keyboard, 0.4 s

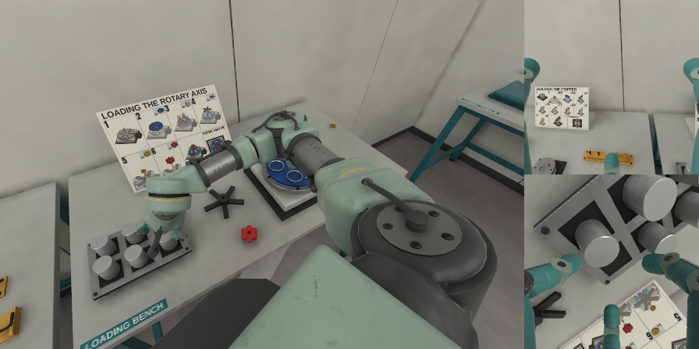R -267 549 339, -39 88 25, -75 -47 47, 68, tips 0 -42 147, 36 21 146, -36 21 147. L -555 40 -55, -64 7 76, 67 -43 61, 142, tips 0 82 147, 71 -41 147, -71 -41 147. Base. Head -46 46. Camera 674, 0 72 70, 100 0 0

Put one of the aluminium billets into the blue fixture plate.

R> f1 s1 x1 L> d1
